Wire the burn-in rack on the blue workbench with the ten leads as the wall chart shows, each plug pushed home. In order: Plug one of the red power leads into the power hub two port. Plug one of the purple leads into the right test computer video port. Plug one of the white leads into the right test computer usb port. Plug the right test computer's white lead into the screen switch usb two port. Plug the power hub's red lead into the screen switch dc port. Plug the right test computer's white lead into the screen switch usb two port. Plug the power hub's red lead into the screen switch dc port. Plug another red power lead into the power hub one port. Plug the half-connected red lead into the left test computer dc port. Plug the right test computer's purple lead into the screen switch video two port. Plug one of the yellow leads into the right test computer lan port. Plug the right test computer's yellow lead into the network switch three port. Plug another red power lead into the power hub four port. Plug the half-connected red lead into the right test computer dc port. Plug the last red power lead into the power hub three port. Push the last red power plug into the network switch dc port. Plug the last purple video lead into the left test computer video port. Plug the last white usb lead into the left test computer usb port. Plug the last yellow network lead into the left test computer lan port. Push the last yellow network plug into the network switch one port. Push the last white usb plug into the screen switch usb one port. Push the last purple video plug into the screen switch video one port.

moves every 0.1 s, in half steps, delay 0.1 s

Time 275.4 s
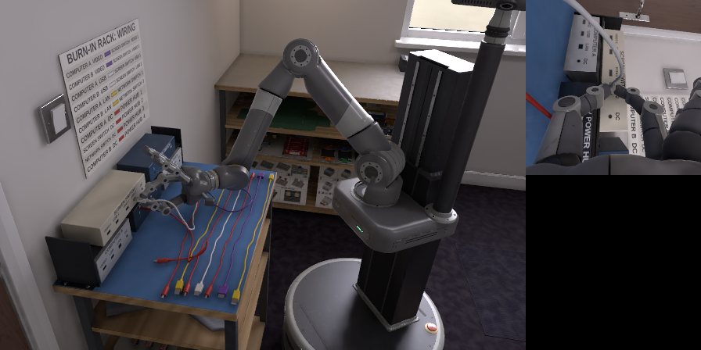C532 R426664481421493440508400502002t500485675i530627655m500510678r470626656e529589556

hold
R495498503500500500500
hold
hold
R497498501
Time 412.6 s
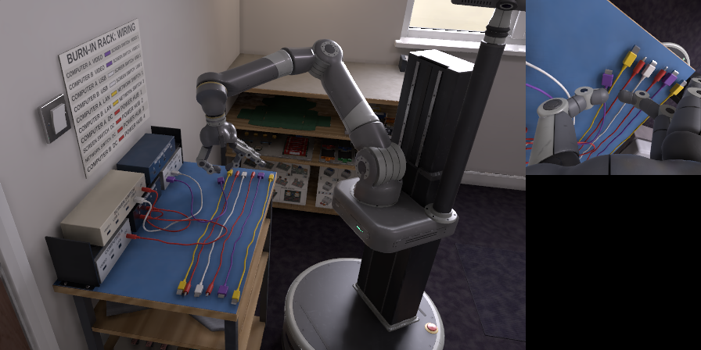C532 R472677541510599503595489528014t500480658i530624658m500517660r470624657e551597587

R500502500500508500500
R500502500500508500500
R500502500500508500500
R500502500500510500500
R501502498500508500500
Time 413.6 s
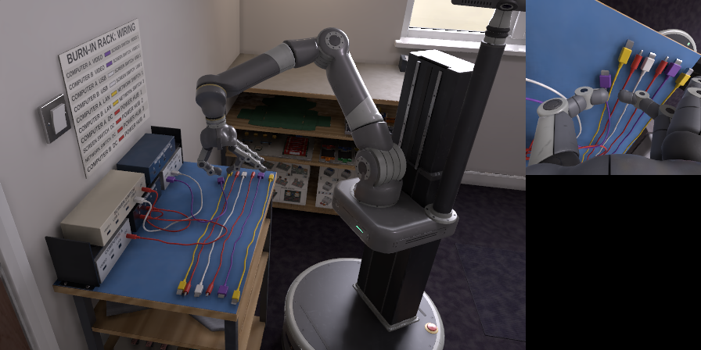C532 R472679541511599502599489510014t500480658i530624658m500517660r470624657e554581571

R499502502e506466449
R500496500499504502500
R501498503
hold
R498502499t500496500m500504500
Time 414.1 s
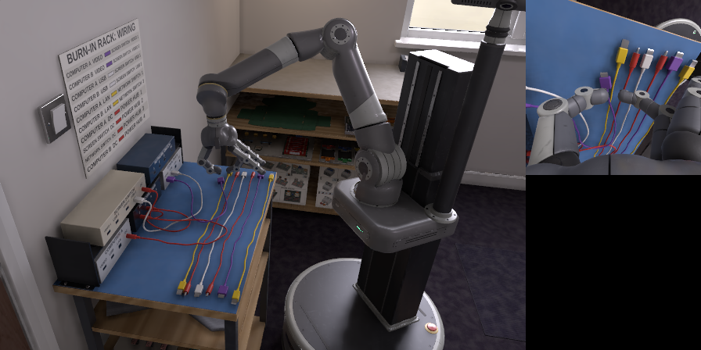C532 R472679541510599500599490502014t500480658i530624658m500517660r470624657e555576565

R493514502t500493500m500507500e489504496
R489526503e480504491
R489534501e477502486
R492534499e480500483
R496528501500500500500e487498483
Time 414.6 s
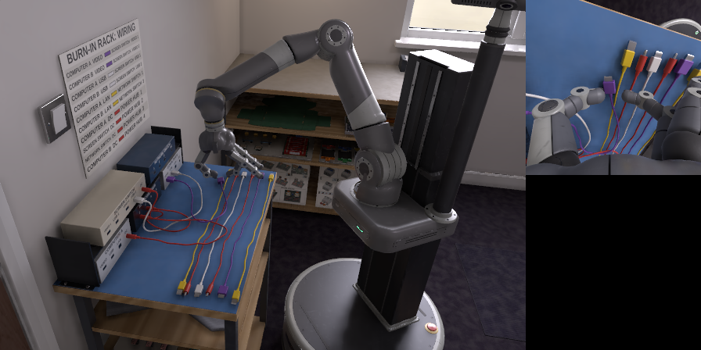C532 R470685542511599500599489502027t500474658i530624658m500524660r470624657e551577562

R499522502e492498487
R500512500e496498492
hold
hold
Rt500506501m500495500
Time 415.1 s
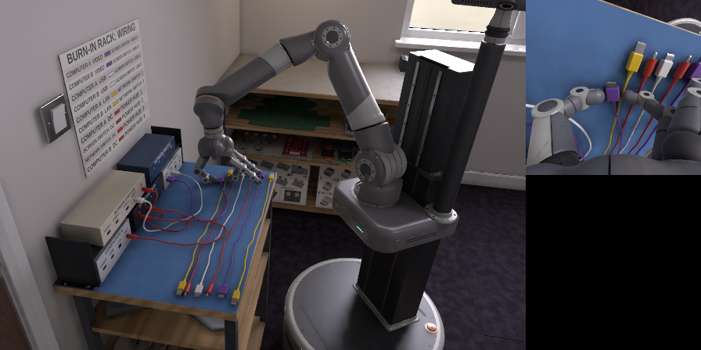C532 R470689542510600500599490502027t500474657i530624658m500524660r470624657e550576560

hold
Rm500495500
Rm500495500
Rt500500499i500501499m500496498r500499501
Rt500504498i500497502m500489494r500494505
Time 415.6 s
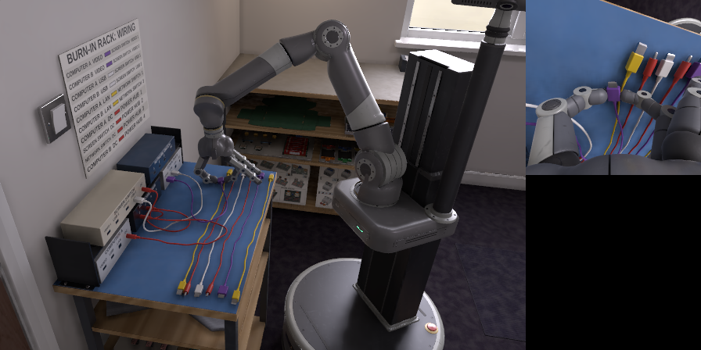C532 R469689542510600500600490502019t500478657i530624658m500520661r470624657e550576560

Rt500509496i500494505m500483491r500493506
Rt500510496i500491507m500483491r500492506
Ri500493505r500492506
Rt500510496i500493505r500492506
Rm500484492r500492505
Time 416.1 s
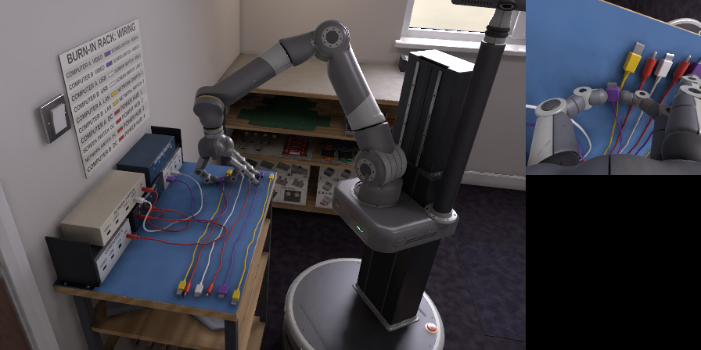C532 R470689542511599501599489502016t500479657i530613666m500518659r470614665e549577560

Ri500496503r500492505
Rr500492505
Rm500483491r500492505
Rt500510496r500492504
Rr500493503
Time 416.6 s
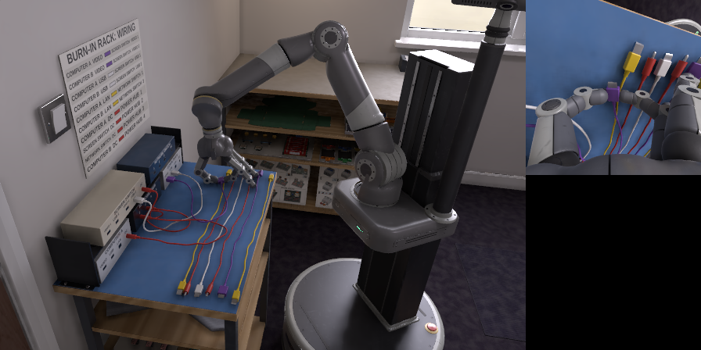C532 R470689542512599501599488502016t500479657i530612668m500518660r470602673e548577560

R502492501
R502470501r500495502e520478477
R500446500e527470465
R499428497e527472469
R499422502e527478475
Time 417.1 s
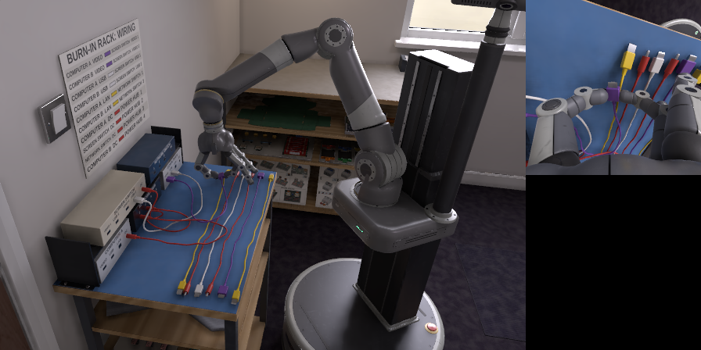C532 R470680541511599500599489502015t500479657i530608670m500518660r470595676e553572554

R501422504e524482478
R502434520500506500500e521488488
R503458554500514500500
R505484582499518497500
R505504588499520497500
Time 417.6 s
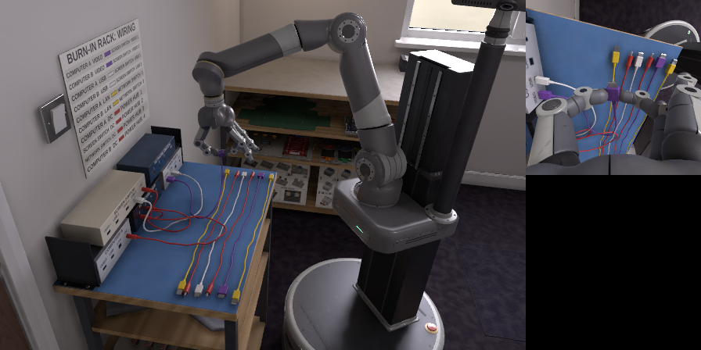C532 R470664550510600500599490495015t500479657i530608670m500518660r470594676e559569552

R505526575500516500500
R505546554502510501500e496514532
R505560535502506501500
R503566522
R503564516500500500500
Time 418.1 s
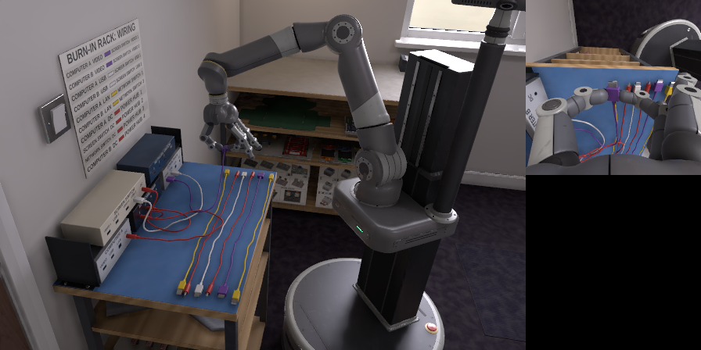C532 R472675566510599498598490484015t500479657i530608670m500518660r470594676e557573560

R503564516
R504552520e492518525
R504532525e499514523
R503516522
hold
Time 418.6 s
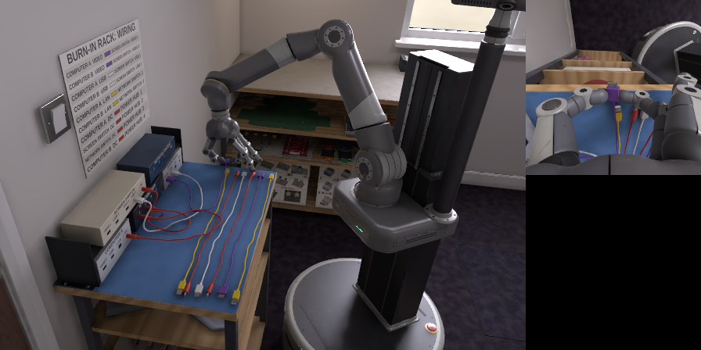C532 R473688571511599498598489484015t500479657i530608670m500518660r470595675e554577566

R501500503
hold
R499502502
hold
hold
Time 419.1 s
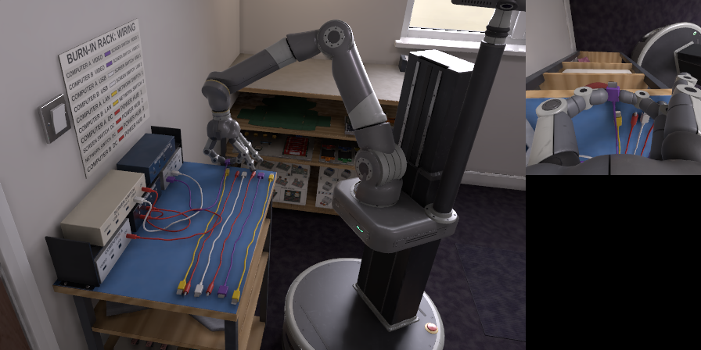C532 R473688572511599498598489484015t500479657i530608670m500518660r470596675e554577566

R500500500
hold
Rt500506497m500490495r500499501
Rt500501500m500499500r500499500
Rt500499500m500501500r500499500
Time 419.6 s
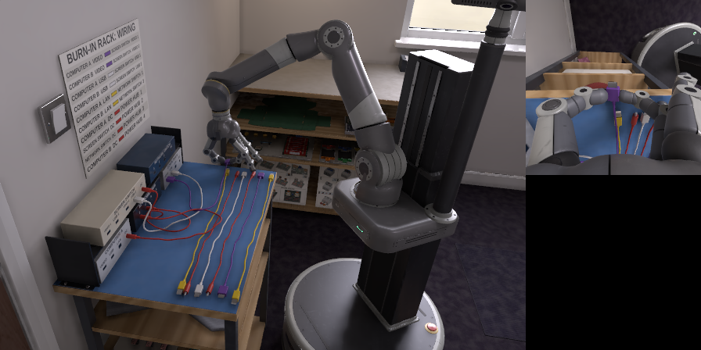C532 R473688572511599498598489484016t500479658i530608670m500518660r470596675e554577566

Rt500497500m500502500r500500499
Rt500496499m500503499r500500501
Rt500496500m500504500r500500501
Rt500497500m500503500
hold
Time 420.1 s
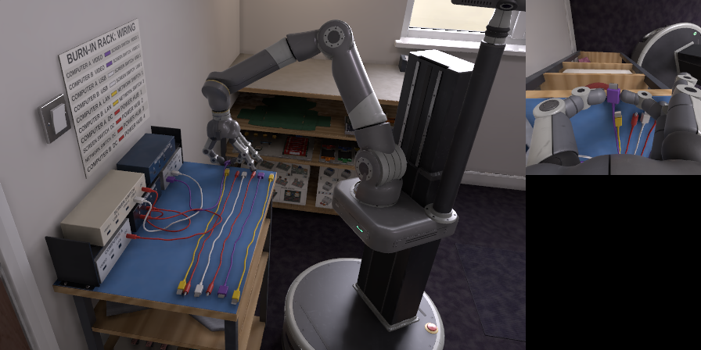C532 R473688572511599498598489484024t500475657i530608670m500522660r470597675e555577566

Rr500499500
hold
R500490500
R500468500r500498500
R500446500502498501500i500504497r500506497
